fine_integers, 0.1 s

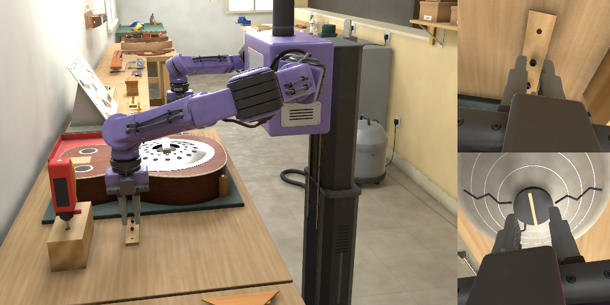R 323 -370 66, 0 0 -100, 100 0 0, 36. L 497 298 32, 0 0 -100, 100 0 0, 18. Base. Camera 439 1378 552, -15 -93 -32, -99 17 -2
32304,-36985,6620,-22232,-22177,-86,3575,49659,29835,3155,-22212,-22194,22,1821,0,0,0

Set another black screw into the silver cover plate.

32298,-37005,6613,-22242,-22167,-95,3575,49672,29825,3035,-22230,-22206,-9,1821,2,0,1
